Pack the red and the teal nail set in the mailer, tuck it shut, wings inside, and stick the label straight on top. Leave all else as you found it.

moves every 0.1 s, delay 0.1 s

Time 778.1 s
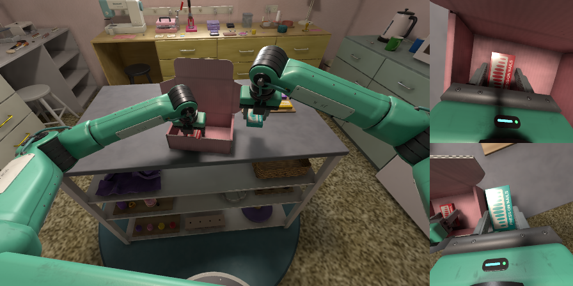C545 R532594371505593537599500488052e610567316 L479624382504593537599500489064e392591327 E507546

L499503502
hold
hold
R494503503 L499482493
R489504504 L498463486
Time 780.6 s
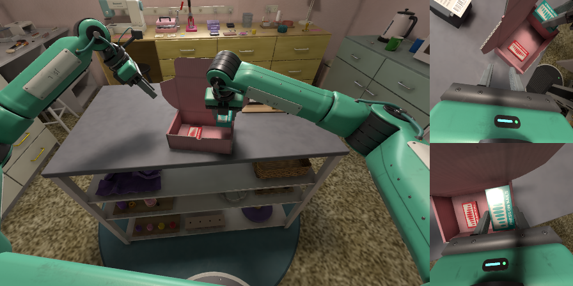C545 R506599377504593537599500489052e588568325 L446582388547587517540496409037e368575313 E507546

R487504504 L482490510502518498500
R487504505 L484492512501518498497
R486504505 L493497517501517499500
R486504504 L501503522502517499497
R487504504 L510508526502518498500
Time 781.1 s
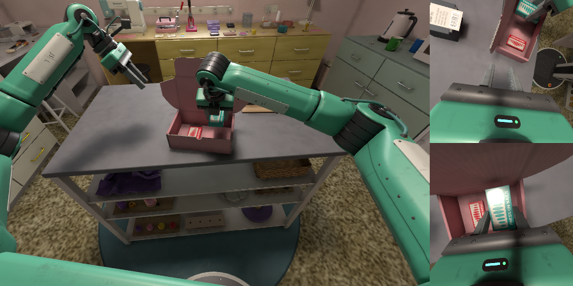C545 R500600379504593537599500489052e582568327 L439577394553585503509498400028e373572318 E507546

R488503504 L514510527502517498497
R492503503 L510508519501510499500
L503504508500503500497
L499502502
L499502501500500500497
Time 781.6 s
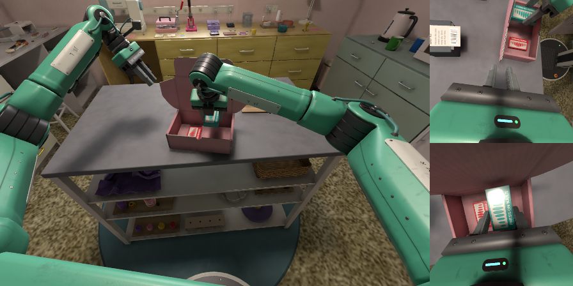C545 R496601379504593537599500489052e577568327 L443580402555584494490499401022e384571327 E507546

hold
hold
L499502503
L498502504
hold
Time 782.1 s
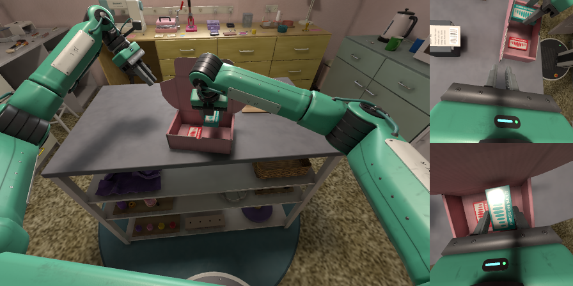C545 R496601379504593537599500489052e578568327 L443580402555584494490500401019e384571327 E507546

hold
hold
R498517502
R497533502
R498541502
R498540502
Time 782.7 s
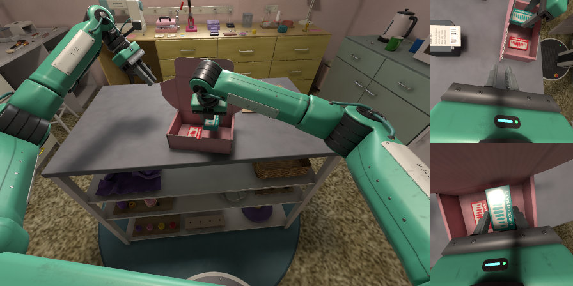C545 R496607379504593537599500489052e578572327 L443580402555584494490500401019e385571327 E507546

R499533501
R499525501
R499514501
R499509501500500500512
hold
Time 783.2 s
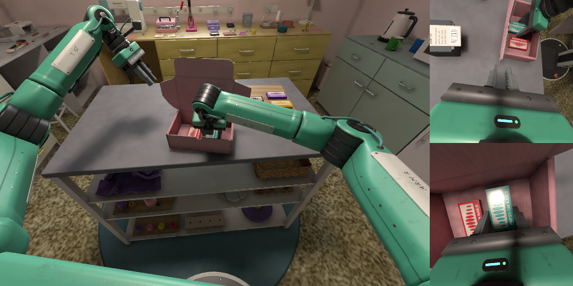C545 R496622379504593537599500489052e578579326 L443580402555584494490500401019e385571327 E507546

hold
hold
hold
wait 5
R499501501
hold
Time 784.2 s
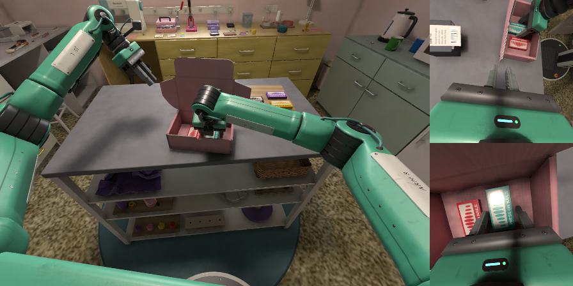C545 R496622379504593537599500489064e578580325 L443580402555584494490500401019e385571327 E507546

hold
hold
R497481493
R497460485
R498451482500499500500
R500455485500497500460
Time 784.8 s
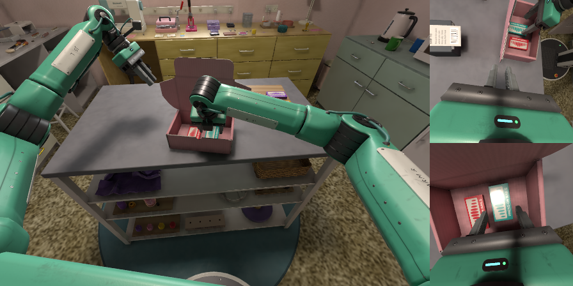C545 R495611375504593538599500489064e579575326 L443580402555584494490500401019e385571327 E507546

R506466493499492500460
R513475500499486499468
R517482505499482499500 L500502503
R518484507499481500500
R518484507499481500500
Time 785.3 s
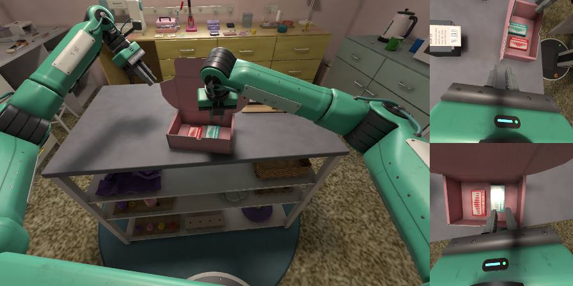C545 R501595372496593537599499511020e586567326 L443580402555584494490500401019e385571327 E507546

R518483506499481500500
R518483506499480500500 L499502503500501500500
R518484506499481500500 L499502503
R519484506499481499500
R519483506500481499500
